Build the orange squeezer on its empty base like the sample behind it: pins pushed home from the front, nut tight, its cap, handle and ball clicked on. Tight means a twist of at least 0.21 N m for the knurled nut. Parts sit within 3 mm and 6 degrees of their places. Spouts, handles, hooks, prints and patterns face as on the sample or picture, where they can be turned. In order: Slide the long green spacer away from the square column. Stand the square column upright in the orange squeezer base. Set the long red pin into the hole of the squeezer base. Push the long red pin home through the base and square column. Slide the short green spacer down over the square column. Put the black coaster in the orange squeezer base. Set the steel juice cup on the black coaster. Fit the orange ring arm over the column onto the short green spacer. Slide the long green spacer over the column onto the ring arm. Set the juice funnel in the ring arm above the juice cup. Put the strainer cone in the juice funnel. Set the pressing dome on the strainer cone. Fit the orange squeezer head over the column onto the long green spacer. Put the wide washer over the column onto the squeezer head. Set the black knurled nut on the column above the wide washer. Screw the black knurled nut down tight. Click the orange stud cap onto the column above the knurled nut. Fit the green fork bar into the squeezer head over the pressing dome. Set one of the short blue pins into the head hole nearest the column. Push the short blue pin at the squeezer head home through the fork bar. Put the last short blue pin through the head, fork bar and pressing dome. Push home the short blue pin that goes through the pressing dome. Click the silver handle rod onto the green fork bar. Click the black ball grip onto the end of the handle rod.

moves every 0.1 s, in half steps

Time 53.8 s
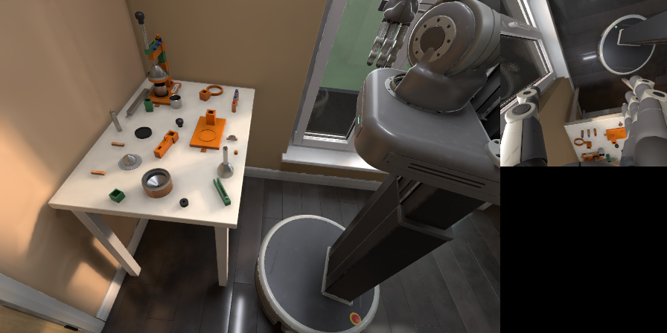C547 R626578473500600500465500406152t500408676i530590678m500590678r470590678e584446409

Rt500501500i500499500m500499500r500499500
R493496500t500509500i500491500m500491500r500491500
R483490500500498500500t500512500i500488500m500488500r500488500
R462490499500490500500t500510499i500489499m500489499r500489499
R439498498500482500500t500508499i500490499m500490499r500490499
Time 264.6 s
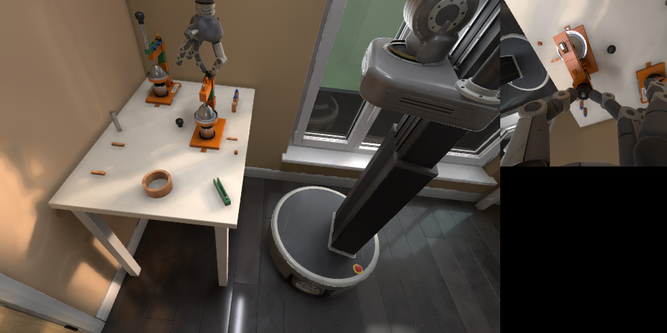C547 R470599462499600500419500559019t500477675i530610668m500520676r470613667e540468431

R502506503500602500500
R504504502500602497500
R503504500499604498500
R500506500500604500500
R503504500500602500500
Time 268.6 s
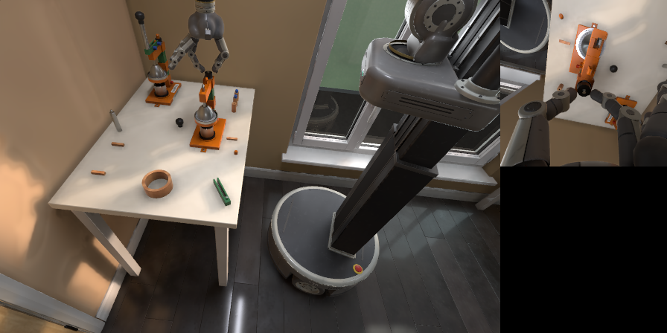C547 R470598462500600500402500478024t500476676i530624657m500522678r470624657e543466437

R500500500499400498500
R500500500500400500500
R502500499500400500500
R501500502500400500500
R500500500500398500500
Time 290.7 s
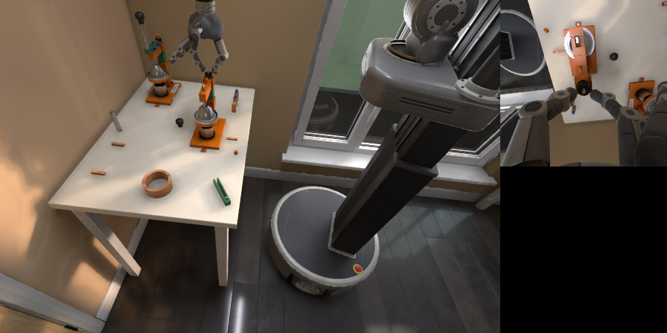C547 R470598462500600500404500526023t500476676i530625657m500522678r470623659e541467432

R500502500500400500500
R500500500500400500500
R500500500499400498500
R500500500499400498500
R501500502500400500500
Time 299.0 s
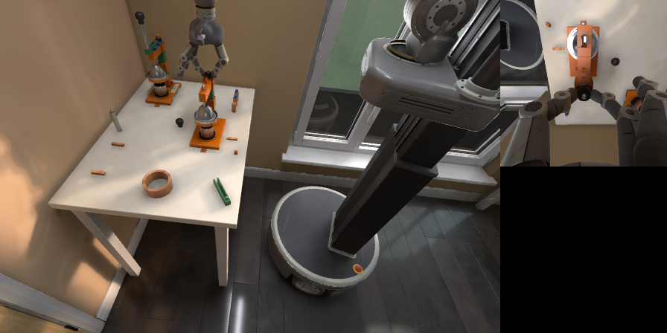C547 R470602462499600500401499517019t500478675i530595676m500521677r470596676e540469433

R500498500502526499500
R502498499500518500500
R501498502499510498500
hold
R500498500500500500500
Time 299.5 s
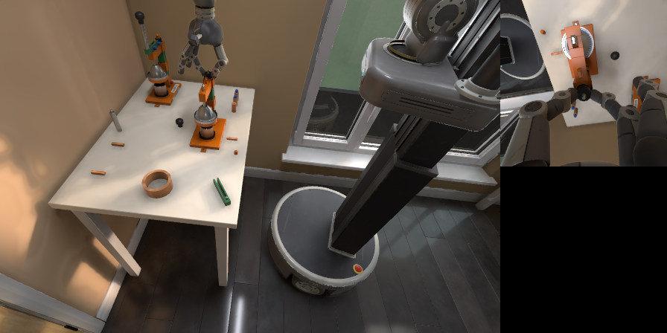C547 R470602462500600500405500531019t500478675i530595676m500521677r470596676e539469432

hold
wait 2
R501498502
hold
R502496503
hold
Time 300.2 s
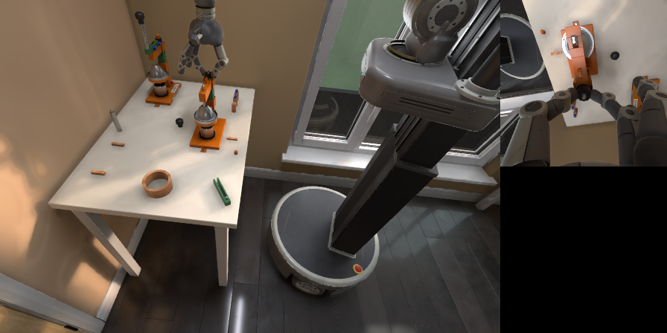C547 R470602462500600500405500531019t500478675i530595676m500521677r470596676e539469432

hold
hold
R500496500500514500500
R500496500500528500500
R502496499500530500500
R503496500500526500500
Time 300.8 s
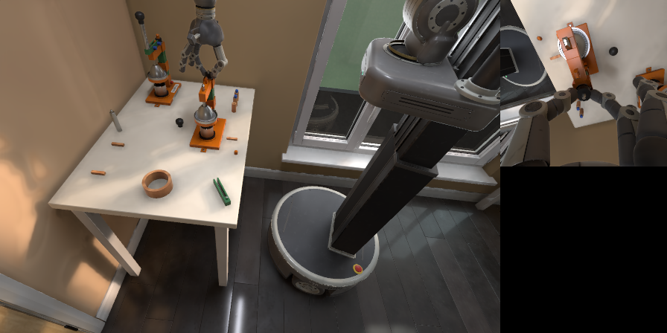C547 R470602462499600500411499546019t500478675i530595676m500521677r470596676e539469430

R501496502499518498500
R501496502499508498500
hold
R500496500500502500500
hold
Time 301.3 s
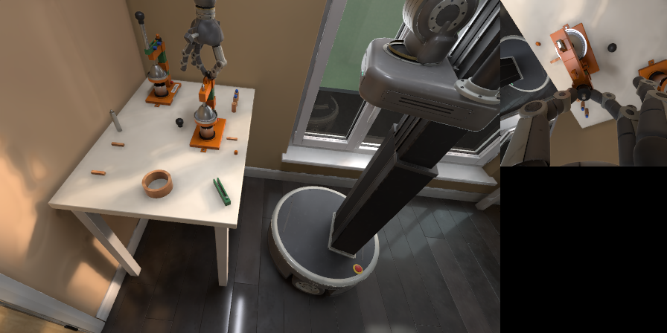C547 R470602462500600500416500554019t500478675i530595676m500521677r470596676e538469429

hold
Rt500518492m500470486r500499500
Rt500506498m500489497
Rt500499500m500501500r500501500
R503498500t500498500m500502500r500501500
Rt500498500m500503500
hold
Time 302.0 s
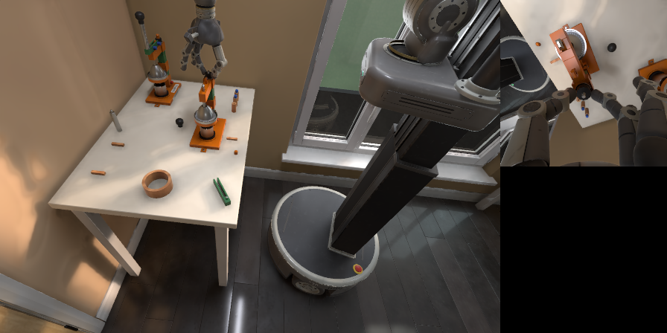C547 R470602462500600500416500554025t500475675i530595676m500524678r470596676e539469429

hold
Rt500498500i500508496m500501500r500508496
Rt500498500i500519490m500502500r500516490
Rt500497500i500520488r500516490
R500496500i500517488r500516489
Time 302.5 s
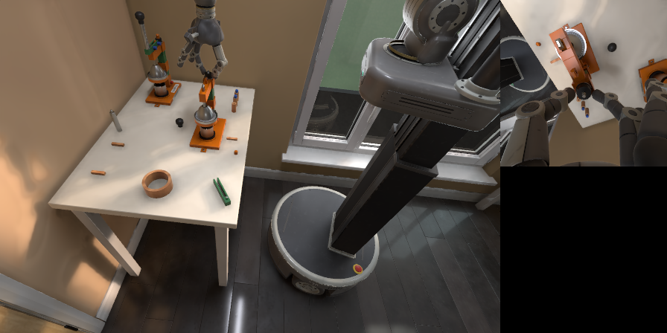C547 R470602462500600500416500554031t500472675i530613666m500526678r470611667e539469429

R500484500i500512491m500501500r500512491
R500474500i500508493r500510492
R500480500i500504496
R500492500i500501499r500504497
Ri500503497
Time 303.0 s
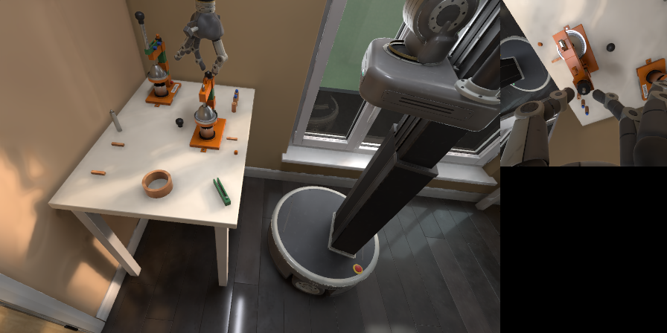C547 R470598462500600500416500554032t500471675i530620661m500527678r470624658e540467429

Ri500503497
Ri500505496
Ri500503497
hold
R499502498i500505496
Ri500505496
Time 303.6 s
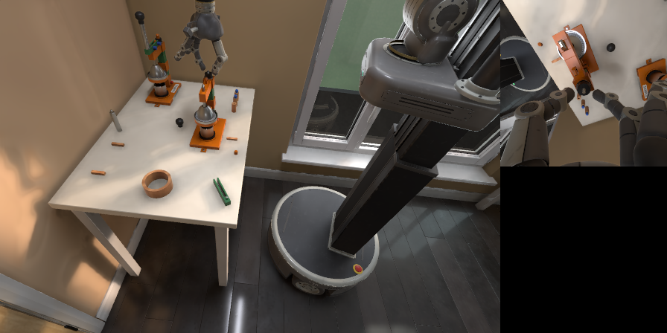C547 R470598462500600500416500554032t500471675i530621661m500527678r470625657e540467429

hold
Ri500503497
hold
R500502500t500504500m500496500
R500506500
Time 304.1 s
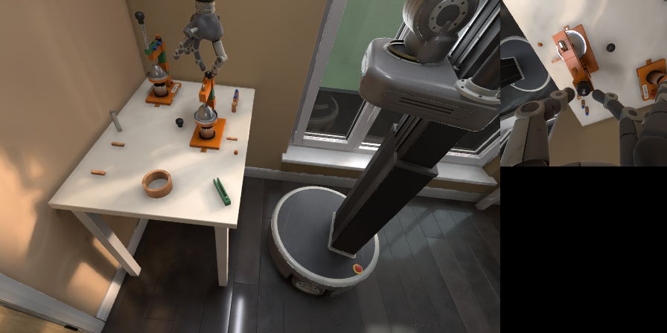C547 R470598462500600500416500554029t500473675i530625657m500525678r470625657e540468429

R500506500500480500500t500500501m500499500
R500496500500444500500t500506499i500497502m500489497r500498502
R501492502500422500500t500501500i500500501m500499500r500500499
R501494502500414500500t500507498i500498502m500490497r500498501
R501500502500414500500t500499501i500502499m500504502r500501499
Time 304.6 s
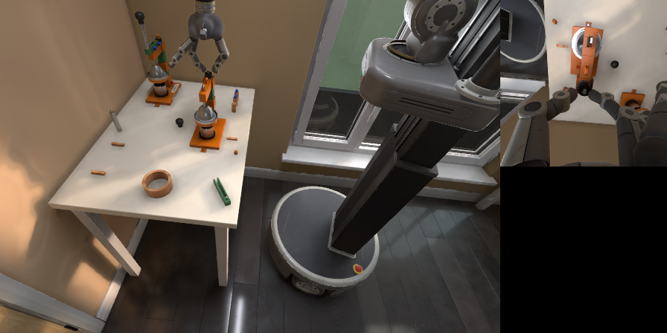C547 R470598462500600500400500495016t500478675i530623658m500517676r470620661e542467434

R500500500500416500500m500504501r500503497
R500500500500416500500r500503497
R500500500500414500500r500505496
R500500500500434500500r500503497
R500500500500470500500
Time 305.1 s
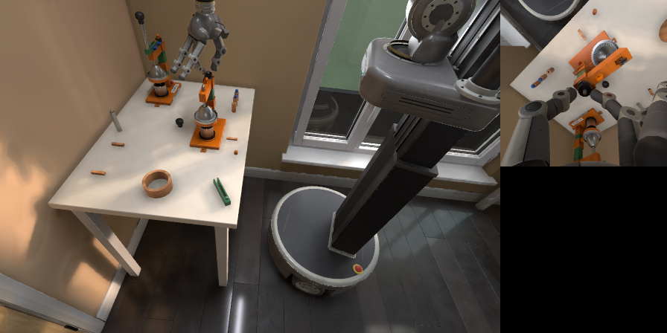C547 R470598462500600500427500431024t500476676i530625657m500522678r470620661e544467442

Rr500505496
Rr500505496
hold
R501504502t500502500m500499500
R500510500t500505498i500498502m500493498r500499500
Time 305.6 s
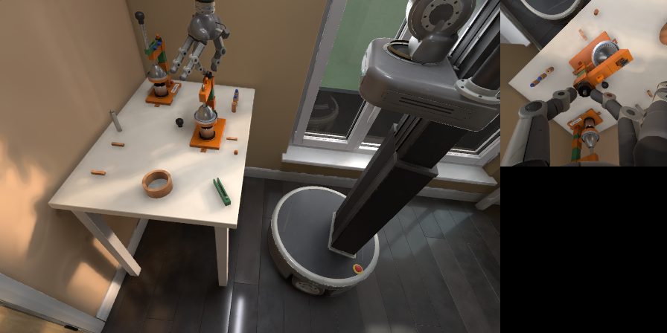C547 R470599462500600500428500431022t500476676i530625657m500522678r470624658e544467442

R500514500t500502500i500499500m500498500r500501499
R500510500t500505498i500498502m500493498r500498502
R501508502500524500500i500496503m500496499r500493505
R502508503499564498500i500497502r500493506
R503508500499592498500i500497502r500495504
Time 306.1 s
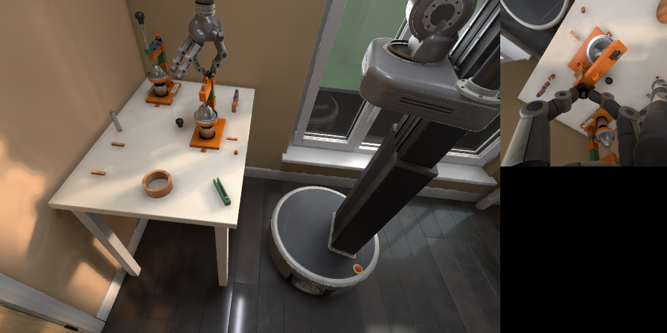C547 R470600462500600500414500449015t500480674i530619662m500518676r470618663e543468440

R503506500500600500500t500502500i500494504r500494504
R503506500500602500500i500494505r500496503
R501506502499602498500i500495504r500496503
R501506502500600497500e482508456
R503508500502602499500
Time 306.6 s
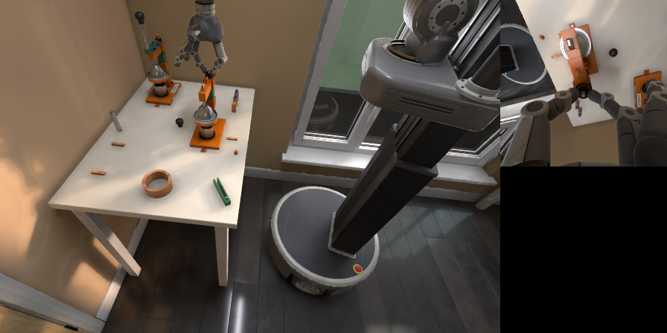C547 R470600462500600500413500549015t500480675i530612667m500518676r470612667e540468431

R502508499500602500500
R503508500499602498500
R504508502499602498500
R502506499500602500500
R502506499500600500500
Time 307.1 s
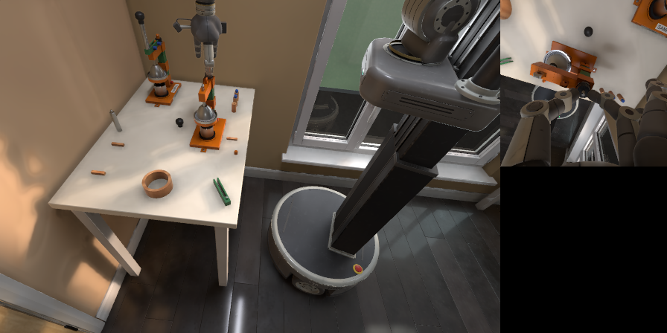C547 R470600462499600500490500600014t500480675i530612667m500517676r470612667e536470420

R500508500500600500500
R498508501500602500500
R500506500500602500500
R500508500499602498500
R498508501500602497500
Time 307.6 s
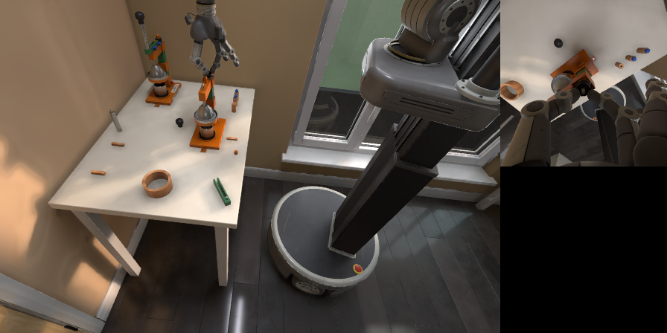C547 R470600462500600499576501565013t500481674i530612667m500517676r470612667e533475410

R497506502502602499500t500501500i500499500m500497500r500499500
R498506501500600500500
R500506500500578500500i500499501r500499500
R500506503502538499500t500502500i500499501r500499501
Ri500497502m500497499r500498501
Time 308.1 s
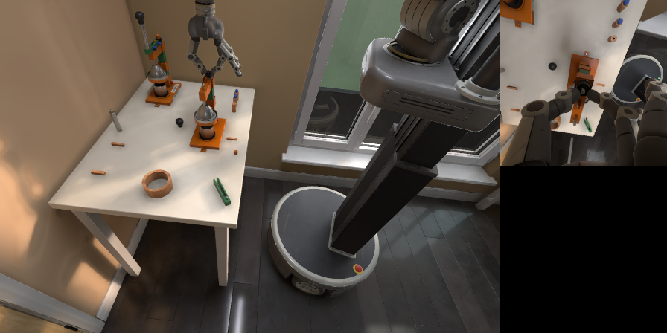C547 R470600462500600500600500507011t500482674i530611668m500516676r470610668e530480402

Rr500496503
Ri500496502m500498500r500495503
R501504504t500500501i500499500m500499500r500499501
R501498504t500497501i500507495m500502501r500508495
R501494504500476500500t500494501i500516489m500505501r500515489
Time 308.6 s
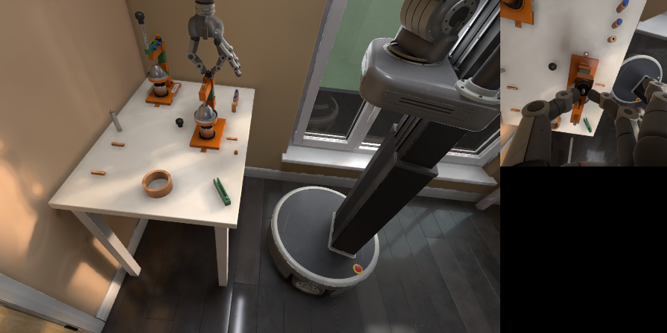C547 R470599462500600500600500507012t500482675i530609669m500517677r470609669e530480402

R501492502500432500500t500494501i500516488m500505501r500515488
R501492502500402500500t500495501m500504501r500511491
R500494500500394500500
R500498500500392500500
R500500500500392500500
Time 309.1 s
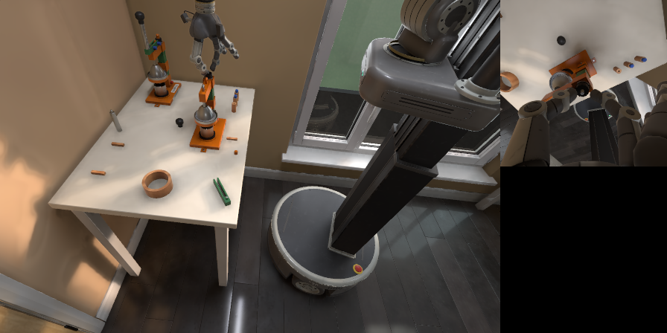C547 R470598462500600500551500586023t500476676i530624657m500522678r470625657e534473411

R500498500500394500500
R500498500500394500500
R500500500500394500500
R500500500498394501500e512490536
R502500499499392498500
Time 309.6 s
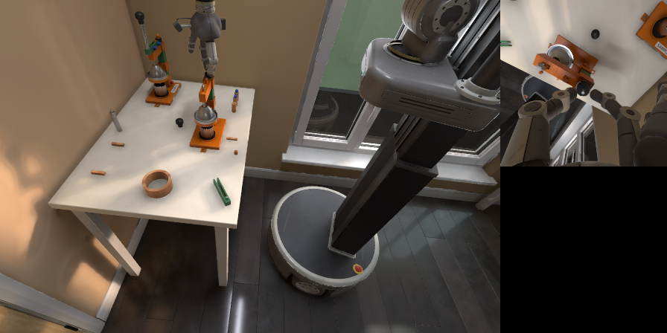C547 R470598462499600500461500592023t500476676i530624657m500522678r470625657e538469422

R503500500500392500500
R500500500500394500500
R501500502500394500500
R500500500500392500500
R500500500500392500500
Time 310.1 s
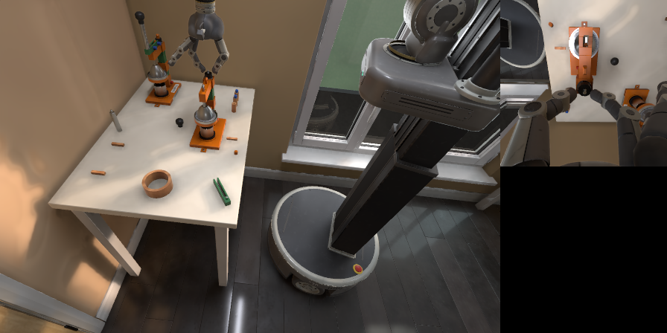C547 R470598462500600500400500502023t500476676i530624657m500522678r470625657e541467433

R500500500500394500500
R500500500500394500500
R500500500499394498500
R501500502499392498500
R498500501500392500500
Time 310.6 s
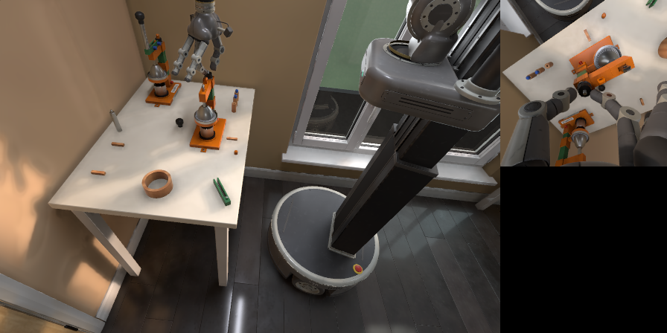C547 R470598462500600500448500415023t500476676i530624657m500522678r470625657e545467443

R500500500500394500500
R502500499500394500500
R500500500500394500500
R501500502500418500500
R500500500500462500500
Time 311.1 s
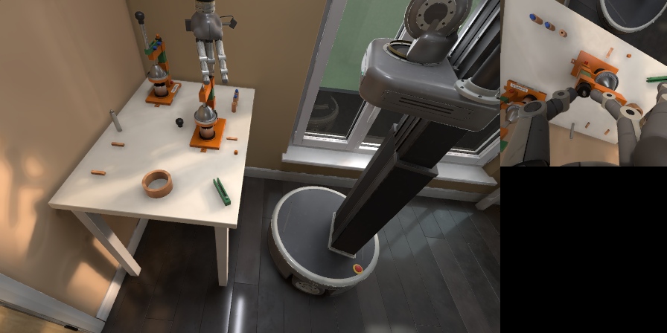C547 R470598462500600500533500406023t500476676i530624657m500522678r470625657e548469452

hold
R499500498
hold
R501504502t500501499m500497499r500499501
R500512500t500505499i500496503m500492498r500496504
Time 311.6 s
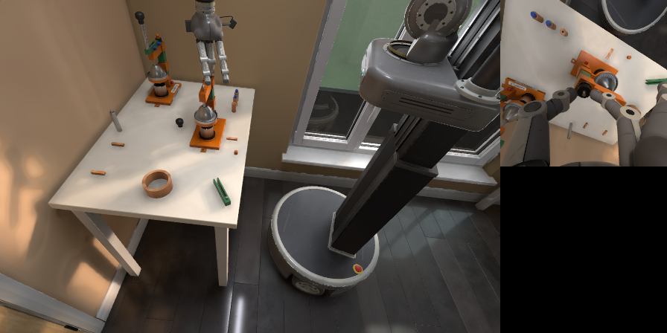C547 R470598462500600500533500406021t500476675i530624657m500521678r470624657e548469452

R500514500t500501500i500500501m500497500r500500501
R500510500t500504499i500497503m500495498r500497503
R501508502500518500500i500496504m500496499r500497503
R500508503500554500500i500492506r500496504
R500506503500578500500i500494505m500497500r500496503
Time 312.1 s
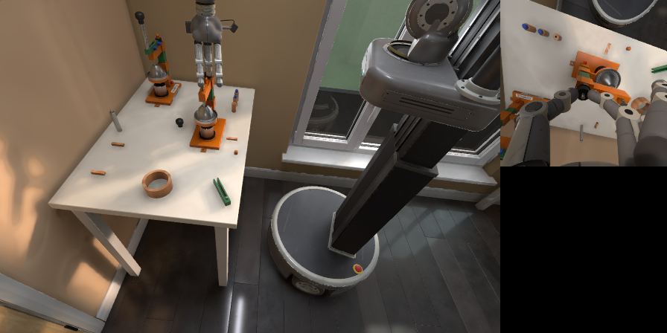C547 R470600462500600500515500401015t500479675i530619662m500517676r470621661e547469451

R498506501500586500500i500495504
R497506502500586500500i500495503m500497500
R495508504500586500500i500497502r500502498e485498466
R497506502502586499500i500498501
R498506504502586499500
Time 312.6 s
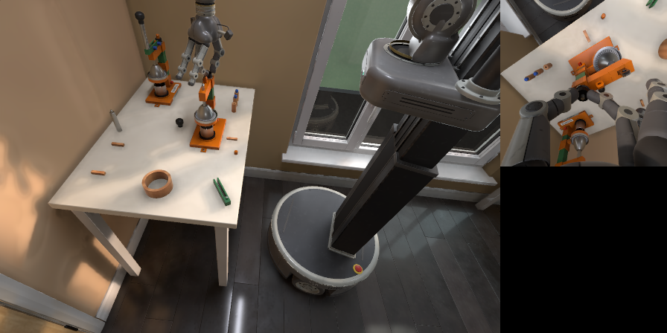C547 R470600461500600499433500426013t500479675i530612667m500515676r470612667e544468443

R499506506501568502500i500499501
R499506506501532502500m500498500r500505496
R499508506502508499500t500502500i500499501
R499508506
Rr500504497
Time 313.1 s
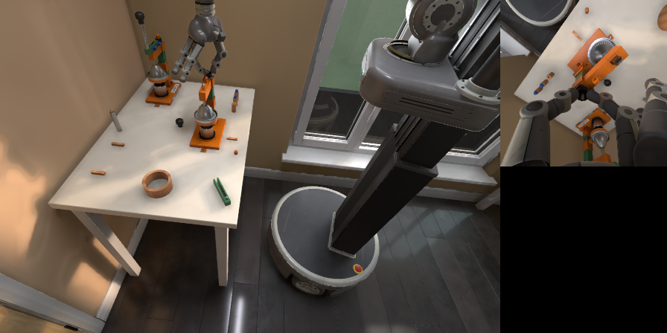C547 R470600462500600500418500443013t500479675i530611668m500515675r470613667e543468440

Ri500499500
Rt500501500i500502498m500501501r500505496
Rt500496500i500509493m500507502r500505496
Rt500492501i500512491m500511503r500505496
Rt500492501i500510492m500512503r500505496
Ri500507495m500509502r500505496
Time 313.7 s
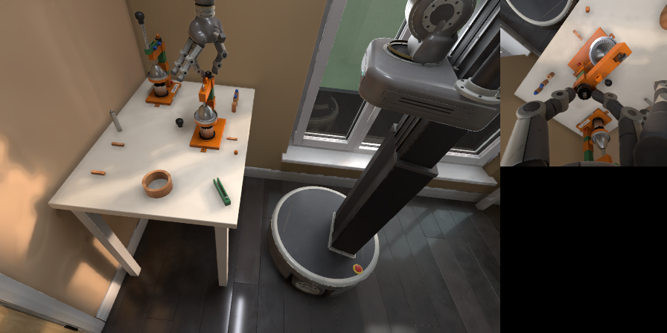C547 R470601462500600500418500443030t500473676i530622659m500526678r470618663e543468440

Rr500505496
Rm500501500r500505496
Rm500499500r500505496
R500502500
R500506500
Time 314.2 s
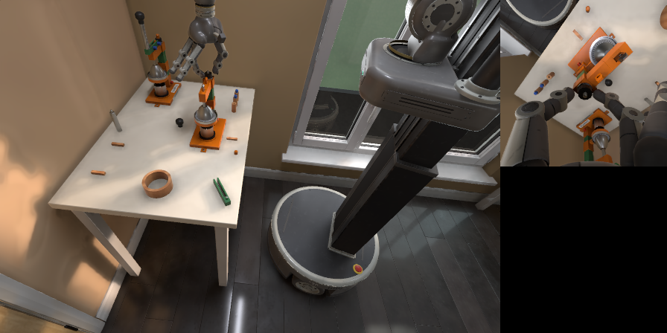C547 R470601462500600500418500443033t500471676i530625657m500528678r470623658e542468440

R502506499r500502498
R500504500
R500502500
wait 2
Rt500505500m500494500r500502498
hold
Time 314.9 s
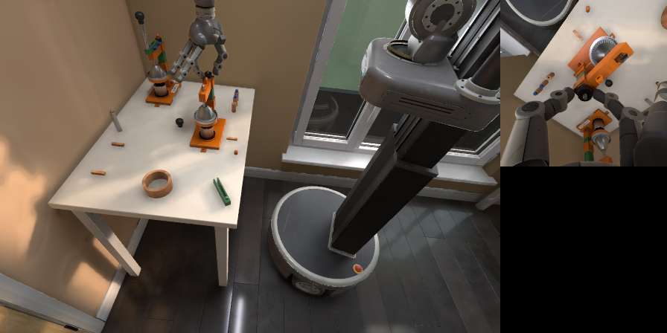C547 R470602462500600500418500443033t500471676i530625657m500527678r470623659e542469440

Rt500505500m500494500
Rt500502500m500498499
Rt500505498i500497502m500489496r500501499
Rt500513495i500494505m500477491r500498502
Rt500520491i500493506m500466484r500494505
